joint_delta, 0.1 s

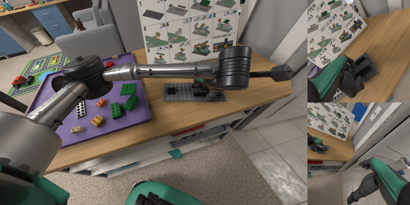R joints 92 86 -16 130 -80 107 -136, 390 -303 278, 0 0 -100, 100 -1 0, 96, tips 15 -12 123, 21 106 124, 4 106 125, -13 107 122, -28 104 102. L joints 98 21 -82 109 42 -101 94, 542 -18 8, 1 0 -100, -97 -23 -1, 4, tips 18 -33 107, 18 -59 108, 7 -45 63, -10 -43 56, -22 -42 51. Torso joints 88. Base. Camera 233 32 347, 53 30 -79, 34 -93 -13

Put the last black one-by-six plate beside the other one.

L498503499500498504499496t500490495i502511494m500500500r500501500l500500500 B500500500
